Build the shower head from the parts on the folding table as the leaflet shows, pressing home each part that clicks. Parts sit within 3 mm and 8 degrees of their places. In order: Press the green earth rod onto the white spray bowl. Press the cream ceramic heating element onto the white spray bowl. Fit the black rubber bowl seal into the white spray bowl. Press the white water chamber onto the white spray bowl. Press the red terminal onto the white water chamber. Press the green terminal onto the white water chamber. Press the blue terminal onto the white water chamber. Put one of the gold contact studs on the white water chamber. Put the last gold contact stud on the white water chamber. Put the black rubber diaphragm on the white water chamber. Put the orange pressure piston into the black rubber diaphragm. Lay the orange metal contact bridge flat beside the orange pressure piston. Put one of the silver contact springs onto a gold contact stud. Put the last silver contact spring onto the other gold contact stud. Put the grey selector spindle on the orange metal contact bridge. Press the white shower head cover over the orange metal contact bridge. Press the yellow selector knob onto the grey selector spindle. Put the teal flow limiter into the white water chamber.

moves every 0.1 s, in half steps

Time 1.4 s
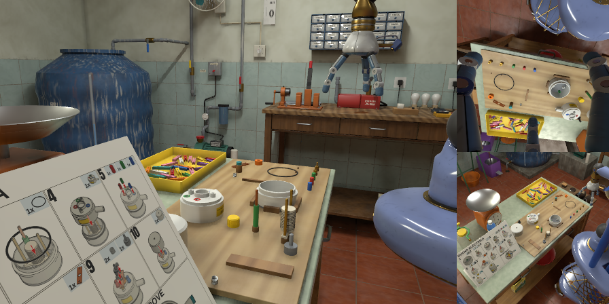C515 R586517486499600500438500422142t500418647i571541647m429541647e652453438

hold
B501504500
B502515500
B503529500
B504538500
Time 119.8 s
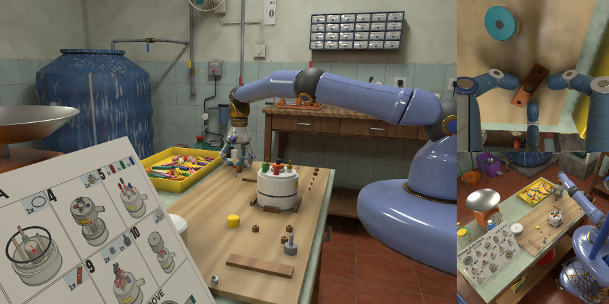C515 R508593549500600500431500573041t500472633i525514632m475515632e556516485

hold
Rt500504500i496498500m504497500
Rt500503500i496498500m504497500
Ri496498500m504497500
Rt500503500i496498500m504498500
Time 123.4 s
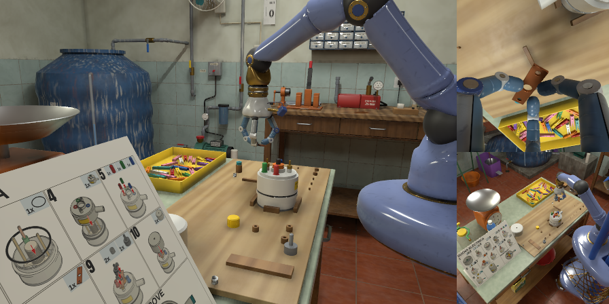C515 R520562500500600503405501470021t500477633i512509631m485509632e572469443

R514488434502460496500
R514488434502462496500
R514488434499462497500t500505497i500495499m498498501
R515490437499460497500
R515492439499460497500
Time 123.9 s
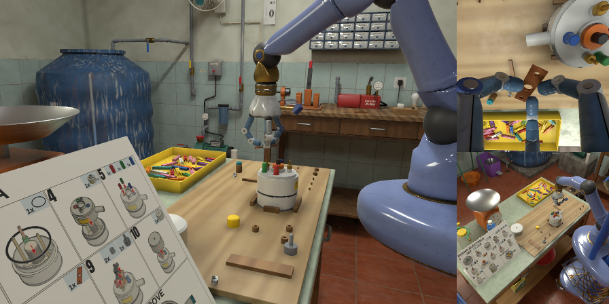C515 R524559483501600504422503438021t500478633i513508632m484508632e584461437

R515494439499462497500i498496498m503500498e533482480
R514494440499462497500e532484482
R513494442502460496500
R512496444500460496500
R510496448499462497500
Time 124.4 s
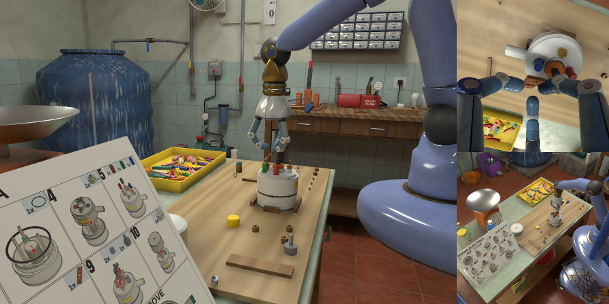C515 R528558467501600505449505414020t500478632i513509632m486508630e593457434

R510498454499464497500
R510506463499470497500
R507512470499478497500
R504510482501488498500
R501502492500494500500t500504498i498496497
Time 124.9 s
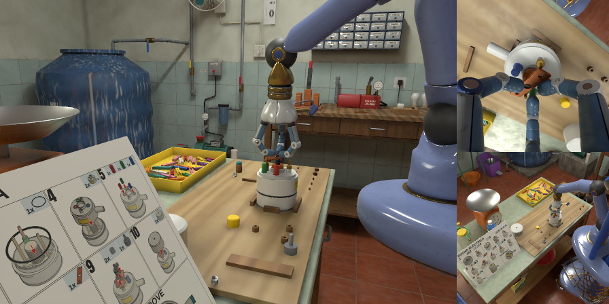C515 R530559458502600506470506405016t500480631i512507631m486508630e596455433

R501500498t500503500i497498499m502499500
hold
Rt500503502i499500503m502499502
Rt500503502i498499503m502499502
Rt500504502i497499502m503499502
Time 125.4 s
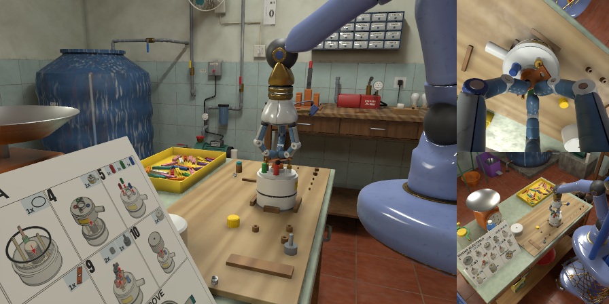C515 R530559458501600505471506404010t500485632i509505632m488507632e596455433

Rt500505500i496498500m504498500
Rt500505500i495497500m504498500
Rt500505500m504497500
Rt500505500m504497500
R500492500t500506500i498499499m505497500
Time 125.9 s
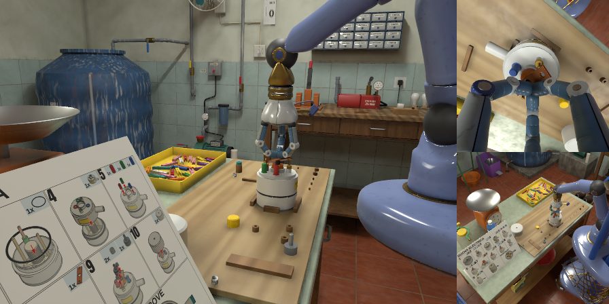C515 R530559458501600505471506404000t500491634i505503634m492504634e596455433

R500486500t500503498i496498497m504498497
Rt500503497i495497496m505498496
Rt500504497m505497496
hold
R499500502495504498500t500502498i497498497m503499497
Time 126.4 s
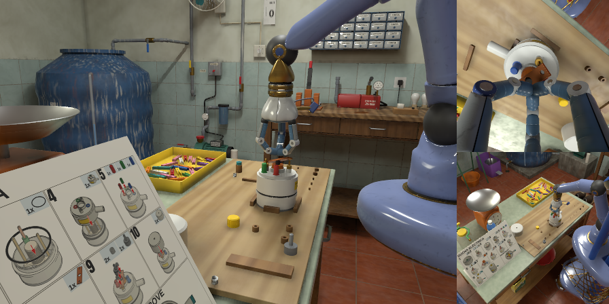C515 R530557458501600505471506404000t500492633i505503634m493504634e597455434

R498498504483512494500t500493499i506503498m495503499
R497498507475520493500t500484500i515509499m486508499
R499498508473522492500t500481501i517510499m484509500
R498498505471520491500t500487501m488507500
R497498507472520489500t500495499
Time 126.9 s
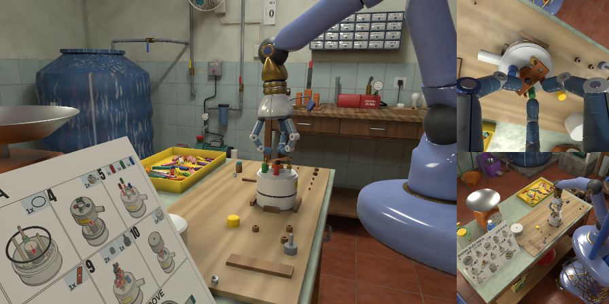C515 R530557459507599485457489411034t500474634i521512632m479512633e590457437

R496500509473520488500t500499499
R497500507473520488500
R498500505478516490500
R498500504489508495500
hold
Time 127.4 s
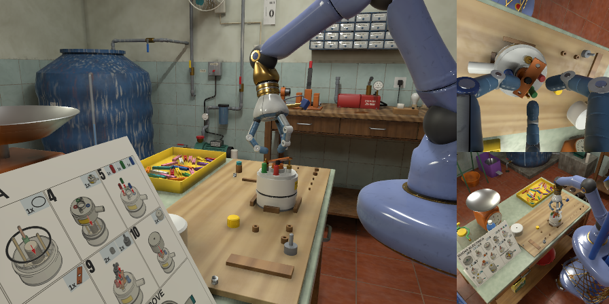C515 R529557460513593465443478421038t500473633i523514632m477513633e582462442

hold
hold
R505506498494502504500
R510512493489504506500
R510518493491502505500
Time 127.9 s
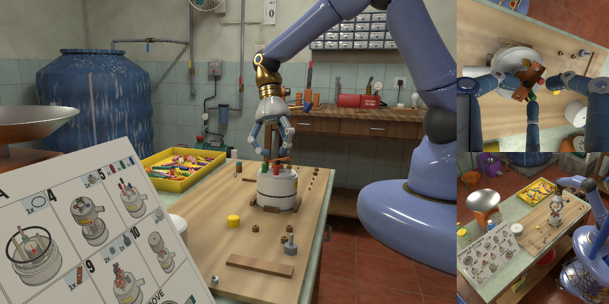C515 R530558459510591460442472423038t500473633i523514632m477513633e582462443

R506518492
R501516492497500501500
R501510494
hold
hold
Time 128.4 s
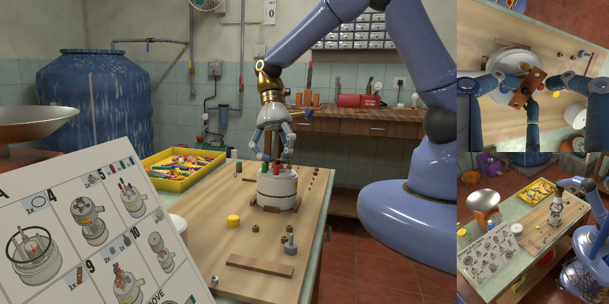C515 R531562457509590458442471424038t500473633i523514632m477513632e582462443

hold
hold
Rt500504500i498499500m502499500
Rt500506500i496497500m504498500
Rm504498500
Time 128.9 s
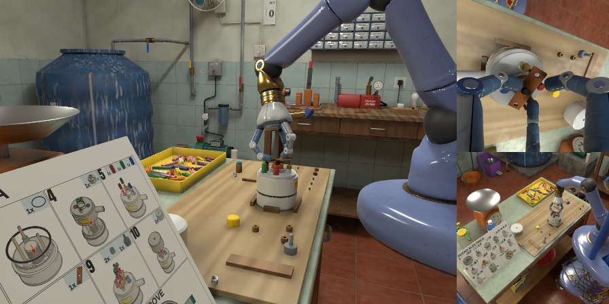C515 R531561457509591458442471424032t500477633i521512632m479512633e582462443

Rt500504500i496497500m504498500
Rt500498500i496498500m504498500
Ri496498500m504497500
Ri496497500m504497500
Ri496497500m504497500
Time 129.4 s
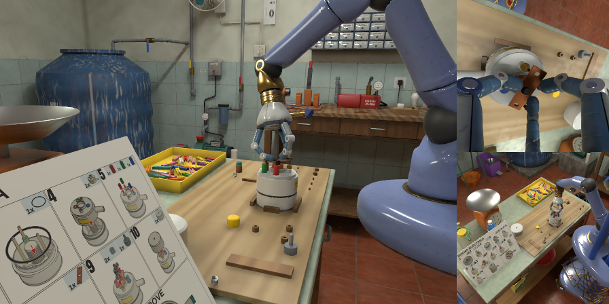C515 R531561457509591458442471424024t500476633i516509633m485509633e582462443

Ri496497500m504498500
Ri495497500m502499500
Ri495497500m499500500
Rt500503499i499499499m501499499
Rt500505498i498498497m504497497
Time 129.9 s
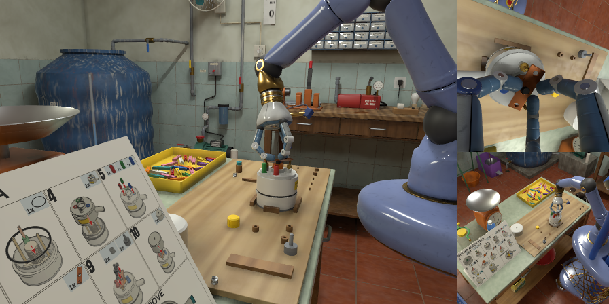C515 R531561457509591459442471424020t500476633i511508633m487508633e582462443

Rt500506498i497497496m505497497
Rt500505498
Ri498496497
Rm501496498
Rm501496499
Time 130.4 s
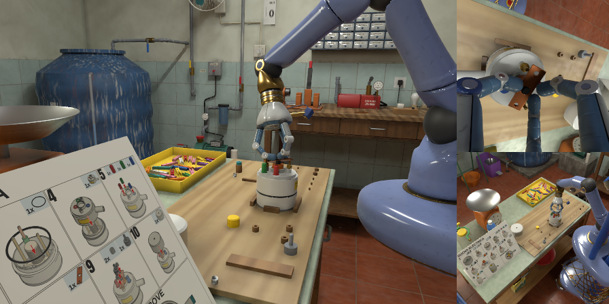C515 R531561457509591459442471424017t500477633i510508632m490508631e582462443

Ri498497498m502497498
hold
hold
hold
hold
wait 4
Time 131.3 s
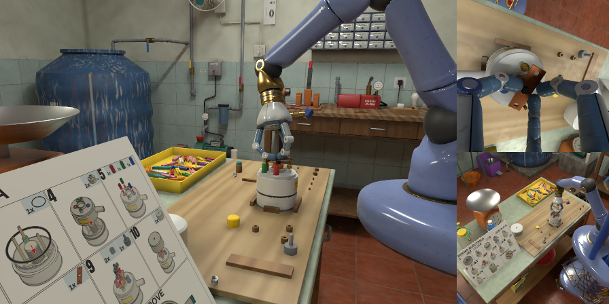C515 R531561457509591459442471424017t500477633i510508632m490508631e582462443

hold
R500500500509500500500
R501500498516500498500
R501500498519500497500
R499498497519500497500
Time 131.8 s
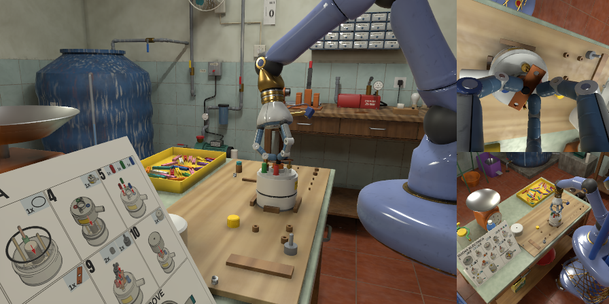C515 R531562458510594468442480421016t500477633i510508631m490508631e584461441

R499498497519500497500e512494474
R499498497520500500500
R499498497521500498500
R501498498518500499500
R501498498512500499500
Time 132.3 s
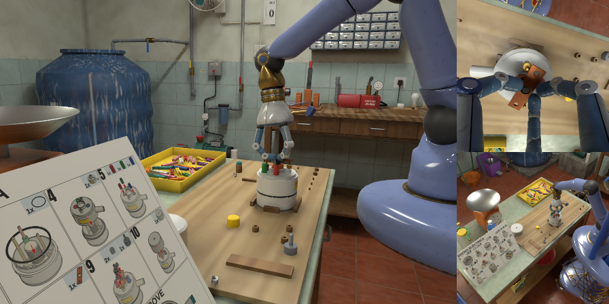C515 R531561457511598484442493419016t500477633i510508631m490508631e587460435

hold
hold
hold
R500498500507498499500
R499498497514500498500
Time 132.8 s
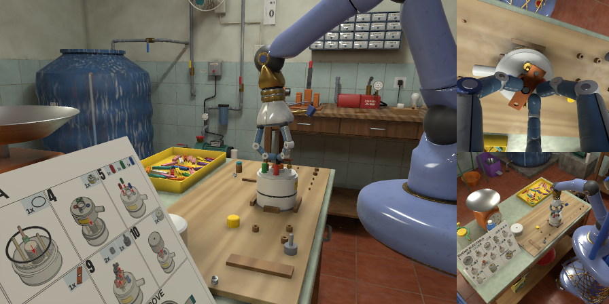C515 R531561457512599488442497419016t500477633i510508631m490508631e587459434

R499496497519500497500
R499496497520500496500
R499496497520500496500
R499496497519498497500
R501498498512488499500
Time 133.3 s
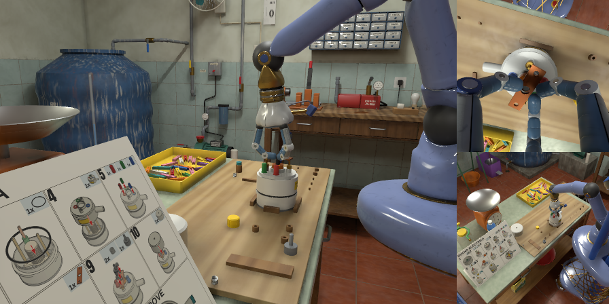C515 R530560457514599504443512419016t500477633i510508631m490508631e588459430

R503500499504478500500
R502500501500472500500
R502498501500470500500
R503498499500468500500
R504500500500468500500e508496497
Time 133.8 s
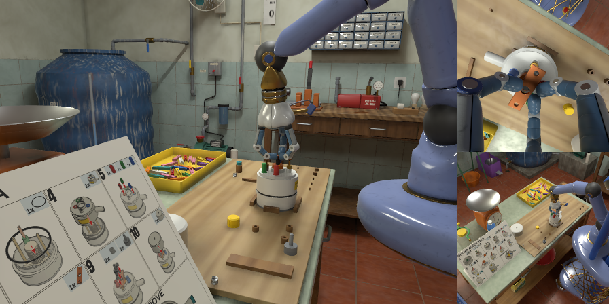C515 R531560457512599508466512407016t500477633i510508631m490508631e591458430

R504500502500474500500
R502500501500482500500
R500498500500490500500
hold
hold
R500500500
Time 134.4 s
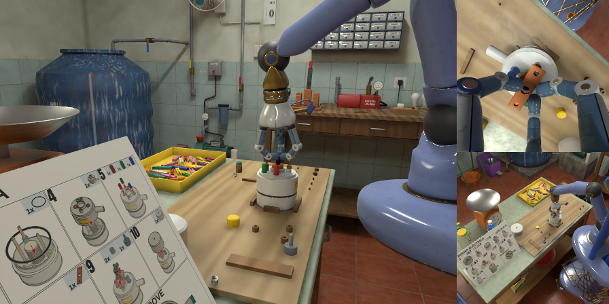C515 R531560457511599510477512403016t500477633i510508631m490508631e592458430

hold
R500502500
R500504500499502502500
R500510500
R500512500
R500510500
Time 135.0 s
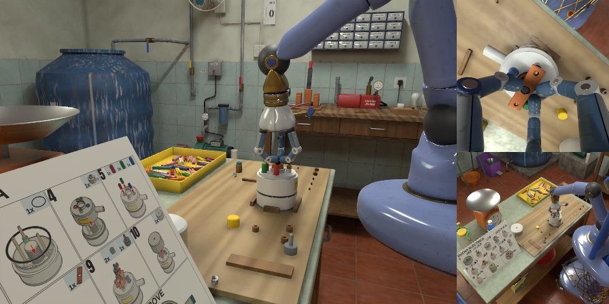C515 R531563457511599509476512404016t500477633i510508631m490508631e591458430

hold
hold
hold
Rt500504498i500497499m500498499
Rt500501498i505500500m495500500
Rt500499499i510503501m490503501
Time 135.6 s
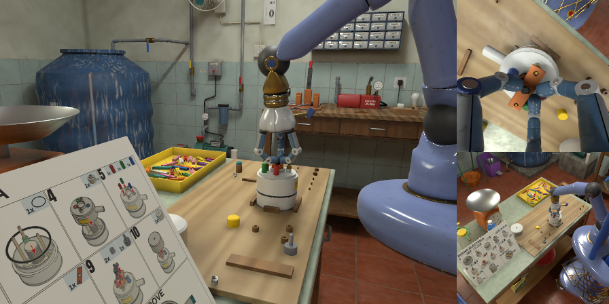C515 R531563457511599509476512404017t500477633i510508631m490508631e591458430

Rt500498500i512504502m489504502
Ri509504502m491504502
Ri504503501m496502501
hold
hold
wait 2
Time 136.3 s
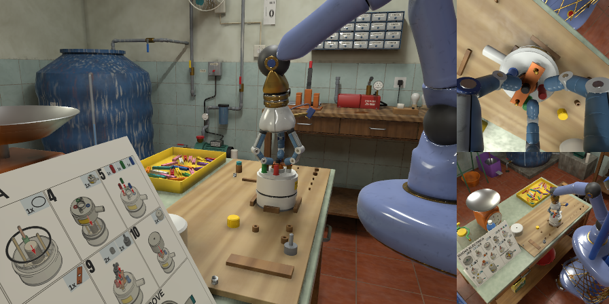C515 R531563457511599509476512404034t500475633i521513633m479512633e591458430

R498478504t500503499i499499499m501500499
R494458513500502500500t500508497i492495496m508496496
R481466542500512504500t500504500i498498500m502499500
R467490573499522506500t500505498i494496497m506496497
R458512589498524505500t500511494i486492490m514492491
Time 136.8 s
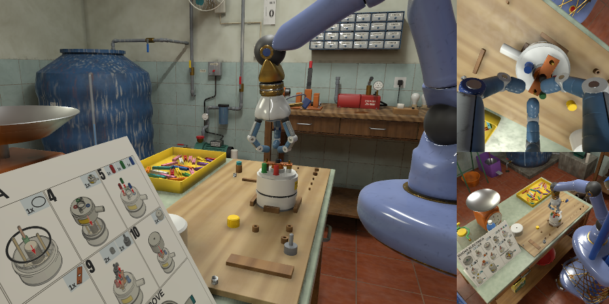C515 R527557465509599508468511406023t500481632i517510631m483510631e589458432

R459524591498522505500t500500499i497498499m502498499
R460532589499522508500t500495503i505503504m495503504e435540528
R460536589499522508500
R461538588499520506500
R461542588498520505500
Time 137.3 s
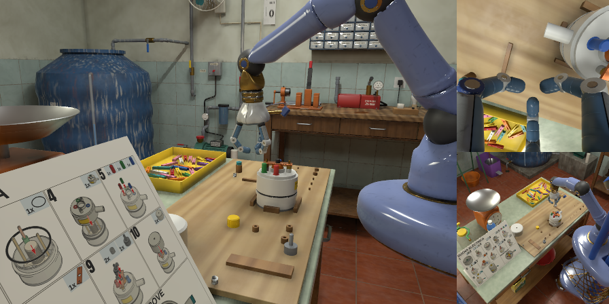C515 R516565488506600505450507414024t500480632i517510632m483510632e572469441

R460546585497520507500
R460546583499520508500
R463548582499520508500e454562554
R465550577497522507500
R470546561498518505500
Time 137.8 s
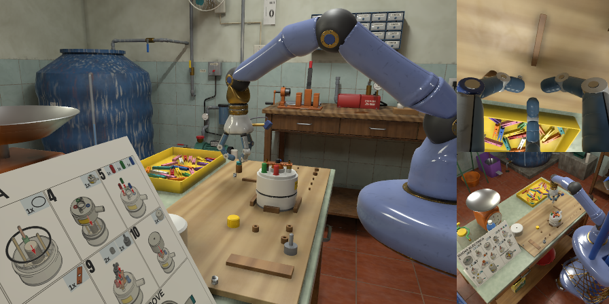C515 R506577509502600500435502424025t500479632i518510632m482510632e559485456

R478538543500512504500
R489522519500506504500
hold
hold
hold
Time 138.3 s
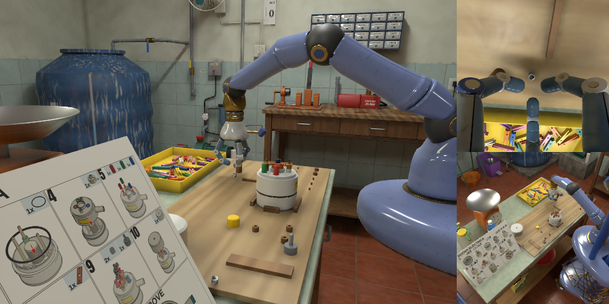C515 R503583515500600500430500428025t500479632i518510632m482510632e556491461

hold
hold
R503518503500516500500
R505538504500530500500
R504542502500528500500
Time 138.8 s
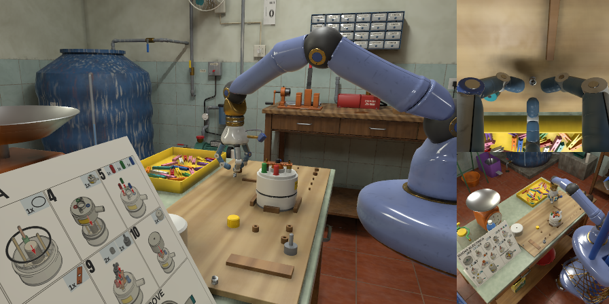C515 R504588515500600500422500438025t500479632i518510632m482510632e555492461

R502532501500516500500
R502516501
hold
hold
hold
Rt500503500i498499500m502499500
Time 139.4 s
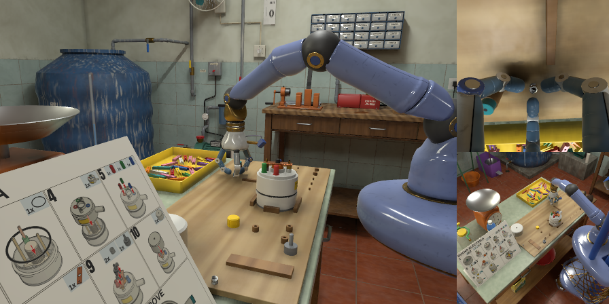C515 R504591516500600500419500441025t500479632i518510632m482510632e554494462

R500500500t500506500i496498500m504498500
hold
Rt500504500i496498500m504498500
Rt500504500i496498500m504498500
Rt500504500i496498500m504498500
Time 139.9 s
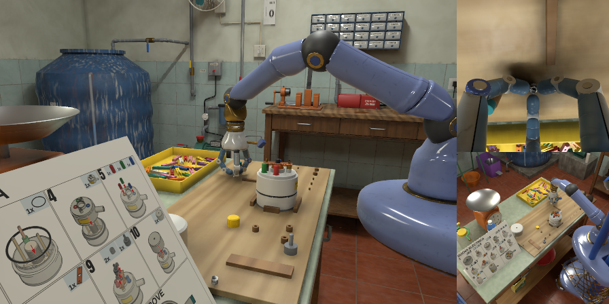C515 R504591516500600500419500441012t500487632i512507632m488507632e554494462

Rt500504500i496497500m504497500
Rt500504500i496497500m504497500
Rt500500499i499499500m500499500
Rt500501498i497498497m503498497
Rt500502497i496498496m504498496
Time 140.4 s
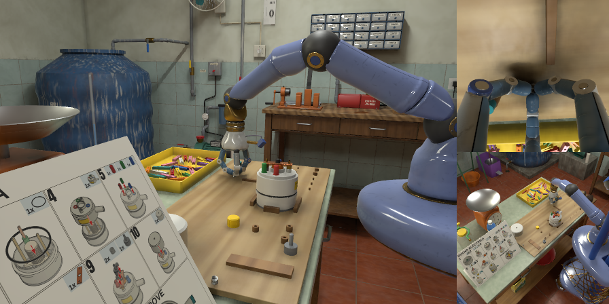C515 R504591516500600500419500441007t500489632i510505632m490505632e554494462

Rt500503499i495498497m505498497
Rt500503499i496498498
hold
Ri496498497
R499498497
R504480486500496500500
R511458470500490500500
